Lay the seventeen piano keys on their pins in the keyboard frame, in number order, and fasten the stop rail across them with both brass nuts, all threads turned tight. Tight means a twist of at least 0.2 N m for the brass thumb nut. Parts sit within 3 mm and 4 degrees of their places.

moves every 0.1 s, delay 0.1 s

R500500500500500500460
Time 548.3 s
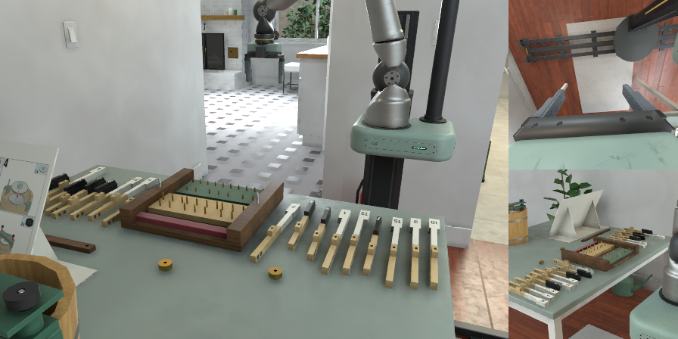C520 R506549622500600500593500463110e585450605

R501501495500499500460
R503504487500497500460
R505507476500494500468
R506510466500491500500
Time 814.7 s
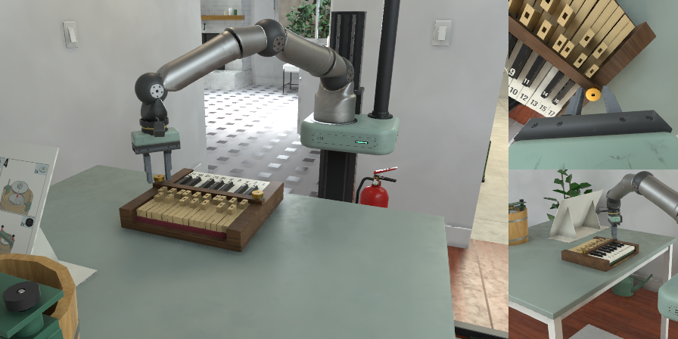C520 R436594500500600500420500440036e506509551

R500500500500448500500
R500500500500448500500
R500500500500447499500
R500500501500447499500
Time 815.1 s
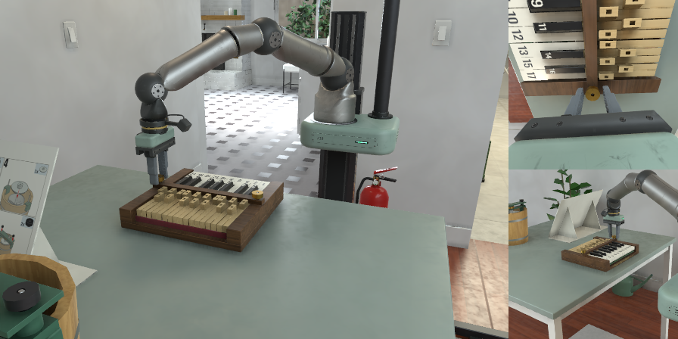C520 R436594500500600500489500401036e503508554

R500500500500447500500
R500500500500447501500
R500500500500448500500
R500500500500448500500
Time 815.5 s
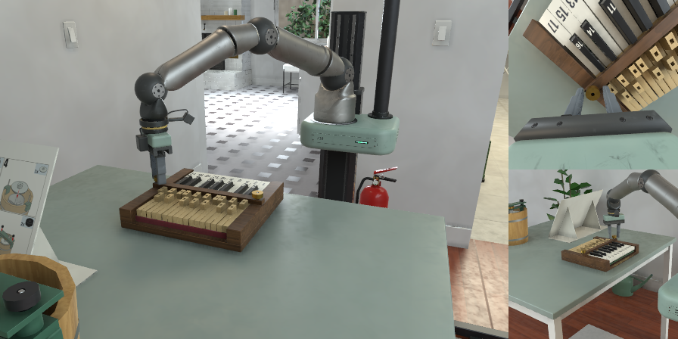C520 R436594500500600500565500424036e500508557

R500500500500447500500
R500500500500447500500
R500500500500447500500
R500500500500448500500
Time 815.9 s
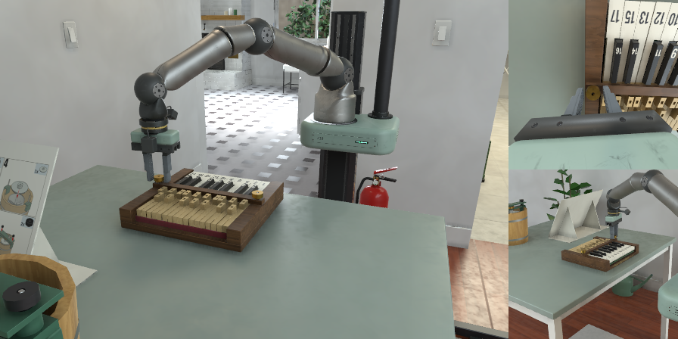C520 R436594500500600500599500486036e498508559

R500500500500448500500
R500500500500447500500
R500500500500447500500
R500500500500448500500
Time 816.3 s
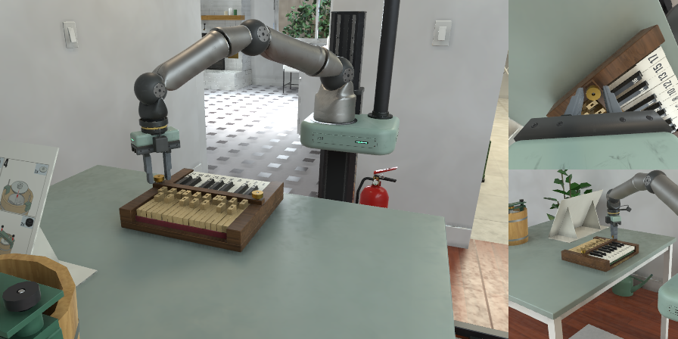C520 R436594500500600500571500570036e495510563

R500500500500447500500
R500500500500447500500e493503509
R500501500500449500500
R500501500500457500500
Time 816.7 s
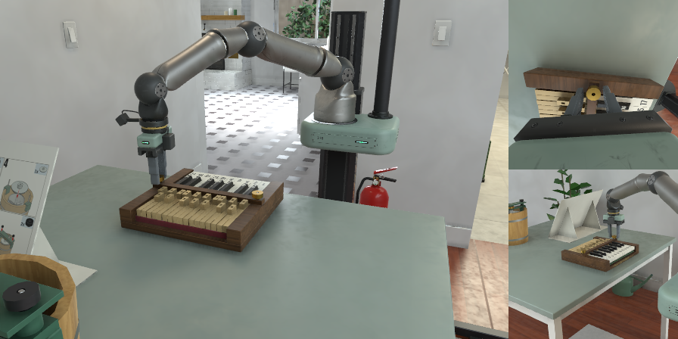C520 R436594500500600501508499600036e493511565

R500500500500467500500
R500499500499482500500
hold
hold
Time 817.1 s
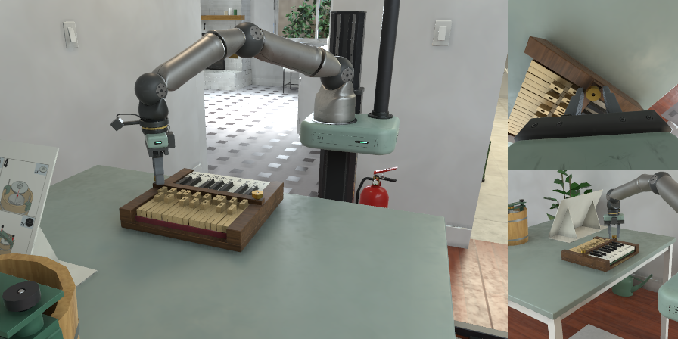C520 R436594500500600500468500595036e492511567

R500500500500500500477
R500500500
hold
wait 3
R500500499500523500500
